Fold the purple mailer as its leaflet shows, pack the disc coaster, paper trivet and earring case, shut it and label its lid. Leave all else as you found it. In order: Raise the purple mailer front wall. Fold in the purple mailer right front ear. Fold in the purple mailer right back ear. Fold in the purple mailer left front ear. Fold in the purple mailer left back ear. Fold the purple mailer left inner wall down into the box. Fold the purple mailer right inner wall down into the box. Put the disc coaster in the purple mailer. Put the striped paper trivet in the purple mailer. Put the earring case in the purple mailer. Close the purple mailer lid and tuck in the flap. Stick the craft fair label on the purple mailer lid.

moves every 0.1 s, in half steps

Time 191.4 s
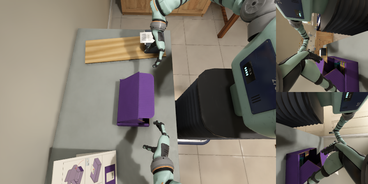C571 R514632338452580464544486411079t512493604i518584606m504586605e578607419 L511632254454580539451514414080t512507604i518414605m503414605e569612170

R500498500500500500500 L500498500
hold
R503494501501504497500t500503500m500497500 L500496500501496497500t500502499i500498499m500497500
R498486497507520485500t500509500i500496499m500491500 L485490496493482483500t500504499i500496499m500496500
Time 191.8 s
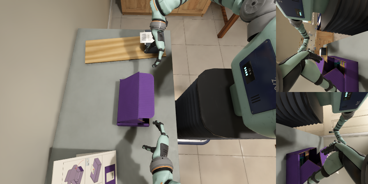C571 R513632338453582466540486409076t513495605i518583606m504584605e578607419 L511632254456582537454515412081t512508604i518414605m503413605e569612170

R491478494514540475500t500512500i500492499m500488500 L467486491486468466500
R485472496517548471500t500511500i500492499m500488500 L458486488484460460500
R485470496515550470500t500505500i500491499m500495500 L456484489481458459500
R487470495515550470500t500505500i500495500m500495500 L458484488481458459500
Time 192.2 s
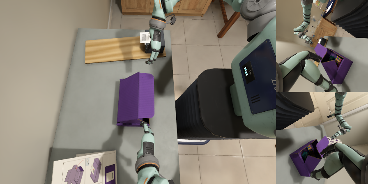C571 R510627338465594493502493400053t513507605i518572605m504572605e570595420 L501630251476596514487511402081t512511603i518410604m503410605e558601171

R487472495515550470500i500495500 L458486488484460460500
R487472495514550468500t500510499i500495500m500496499 L450490491485464464500
R485472493513550469500t500501500i500498500m500498500 L438498495487472470500
R484474484514550471500t500508499i500494500m500497500 L423508502493490483500
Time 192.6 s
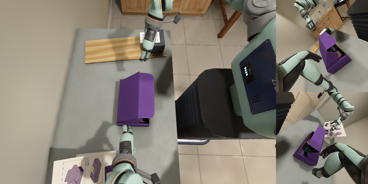C571 R507622337490599513465508407043t513512604i517568605m504568605e560585415 L489630249500600501512501401081t512511603i518410604m503410605e547594178

R487478470512550472500t500497500i500501500m500500501 L412518507498506497500
R489484449505554482500 L408524511499512503500
R491490428495558493500 L410526518499514503500
R494496411491560497500 L430526536499510503500
